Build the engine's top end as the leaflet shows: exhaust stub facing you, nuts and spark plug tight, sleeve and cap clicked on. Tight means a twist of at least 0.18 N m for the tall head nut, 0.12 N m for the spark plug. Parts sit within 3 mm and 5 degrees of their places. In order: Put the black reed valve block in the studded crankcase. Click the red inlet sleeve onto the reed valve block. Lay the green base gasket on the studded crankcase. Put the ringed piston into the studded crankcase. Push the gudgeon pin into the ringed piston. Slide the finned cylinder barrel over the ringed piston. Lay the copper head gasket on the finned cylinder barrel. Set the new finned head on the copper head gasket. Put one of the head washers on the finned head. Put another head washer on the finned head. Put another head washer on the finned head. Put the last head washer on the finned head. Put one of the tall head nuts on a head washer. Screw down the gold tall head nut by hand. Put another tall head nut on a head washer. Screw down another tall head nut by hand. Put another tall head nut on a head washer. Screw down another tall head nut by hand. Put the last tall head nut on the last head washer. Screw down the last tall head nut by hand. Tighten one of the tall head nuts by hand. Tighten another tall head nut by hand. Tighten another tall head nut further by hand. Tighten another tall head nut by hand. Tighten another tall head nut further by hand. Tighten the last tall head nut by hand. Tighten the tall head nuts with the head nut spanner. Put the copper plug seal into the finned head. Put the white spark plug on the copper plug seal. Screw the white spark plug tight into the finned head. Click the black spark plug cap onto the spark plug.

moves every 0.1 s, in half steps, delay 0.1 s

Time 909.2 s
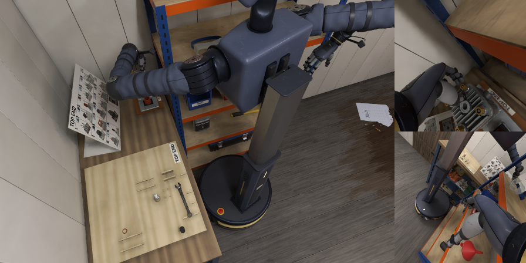C556 R647723491500600500412500452096t515488623i521606624m504606625r487607622l472604602e669623448 L419737517500600500508500400024t515472625i524433626m506434626r490460566l478461560e424670416

Lt500495500i500507500m500506500
Lt499495500i500507500m500506500
Lt499495500i500507500m500506500
Lt500500499i500507499m500506499
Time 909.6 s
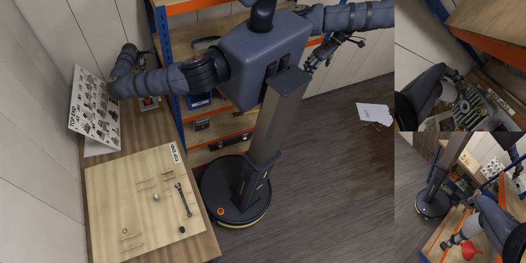C556 R647723491500600500412500452096t515488623i521606624m504606625r487607622l472604602e669623448 L419737517500600500508500400011t515467625i524441626m506441626r490460566l478461560e424670416

Li500502499m500506499
Lm500505500
Lt500499500i499504499m500499500
Lt501487497i498509498m500503498r500500498l500500499
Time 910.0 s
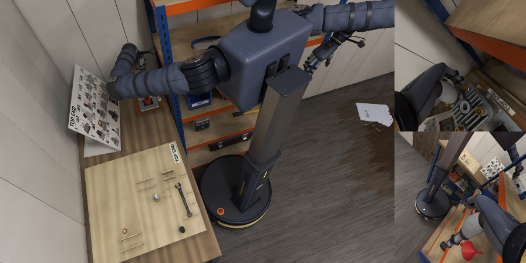C556 R647723491500600500412500452096t515488623i521606624m504606625r487607622l472604602e669623448 L419737517500600500508500400008t515468624i524442626m506447625r490460566l478461560e424670416

Lt502476492i497514495m499508495r500500497l501500497
Lt504470486i496518492m499512493
Lt505472487i496518492m499508495r500500497l501499497
Lt507473488i495520492m500506497r500500497
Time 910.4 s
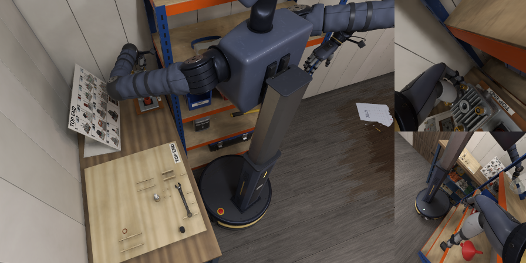C556 R647723491500600500412500452096t515488623i521606624m504606625r487607622l472604602e669623448 L420737517500600499508500400000t512462623i524443626m506454621r490460563l479461557e424670416

Lt508475489l500500498
Li497521491r500500497l500500498
Lt507476490i501520492m499502499l500500498
Lt505481493i503516494m499499500r500499497l500499498
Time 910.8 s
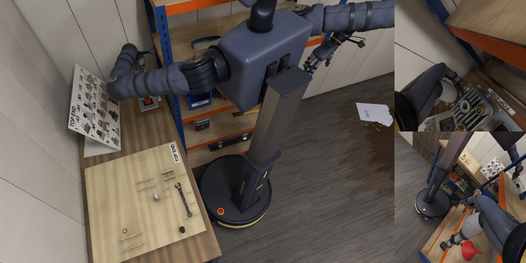C556 R647723491500600500412500452096t515488623i521606624m504606625r487607622l472604602e669623448 L419737517500600500508500400000t514461623i518444626m506457620r490460560l478460554e424670416

R502500500 Lt505480491i501516493m499501499l500499498
Lt506477489i496519491m499505497r500499498l500499498
Lt505476488i495518492r500499499
Lt505475488i497519492m500507497
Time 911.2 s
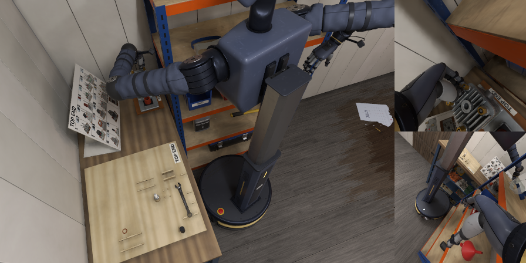C556 R647723492500600500412500452096t515488623i521606624m504606625r487607622l472604602e669623449 L418737518499600500508500400000t515452620i521447625m505456620r490459557l478459552e424670416

Lt503487494m500503499r500498499
Lt504488494m500501500
Li500517493
Lt505488493i500517493
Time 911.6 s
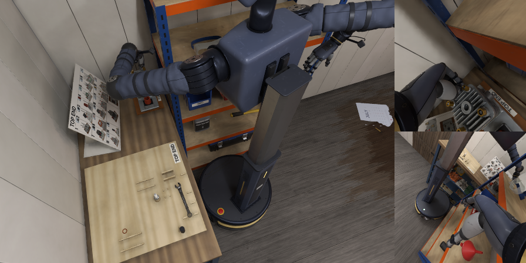C556 R647723492500600500412500453096t515488623i521606624m504606625r487607622l472604602e669623448 L419736518500600500508500400000t513447618i519447625m505460619r490457556l478459551e424670416

hold
L506500492m500501500
L504494489t502494497i494515494
L498486490i493511495
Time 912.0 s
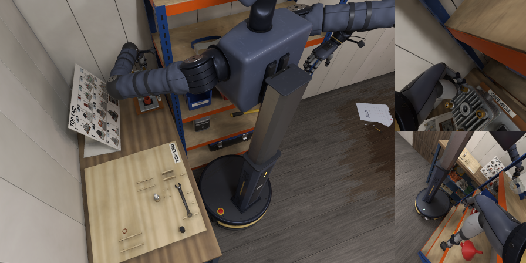C556 R647723492500600500412500453096t515488623i521606624m504606625r487607622l472604602e669623448 L420736518500600500508500400000t516440615i527452625m505459619r490457556l478459551e424670416

L500502498500500500500i493512494
Lt502494497i492513494m500502499
hold
hold
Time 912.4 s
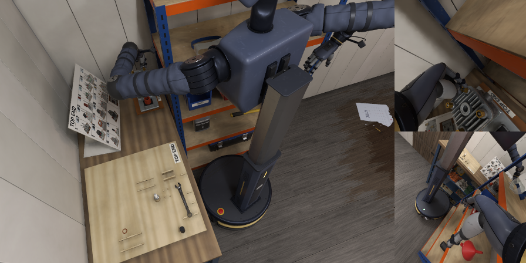C556 R647723491500600500412500452096t515488623i521606624m504606625r487607622l472604602e669623448 L420735518500600501508501400000t516441615i525450625m505460618r490457556l478459551e424670416

Lt502493496i495517493m500502500
Lt502492496
L500500498500500500500
Lm500502499
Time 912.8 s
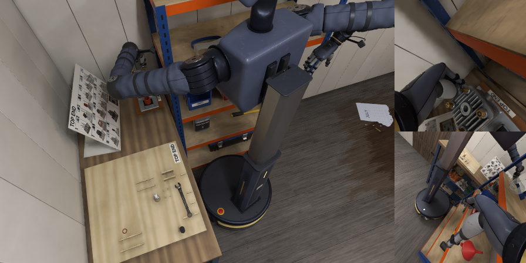C556 R647723492500600500412500452096t515488623i521606624m504606625r487607622l472604602e669623449 L420735518500600500508500400000t515441616i525450626m505462619r490457556l478459551e424670416

Lt503491495
hold
L500500500
hold
hold
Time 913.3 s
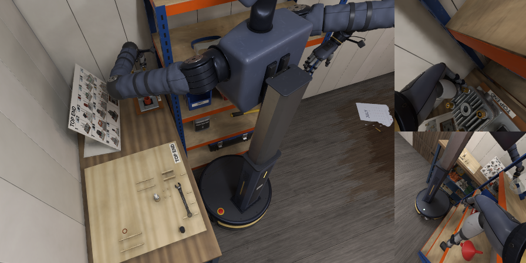C556 R647723492500600500412500452096t515488623i521606624m504606625r487607622l472604602e669623449 L420735519500600500508500400000t515441616i525450626m505462619r490457556l478459551e424670416

hold
Lt503492496m500502499
Lt502503501i497507497m500494503r500501502l501500501
Lt500521507i499492500m501479506r500502506l501502506
Lt500532508i499482500m500471507r500501506l500502505
Lt499533508i498487499m501472507r500501504l500501503
Li500484501r500500502l500500502
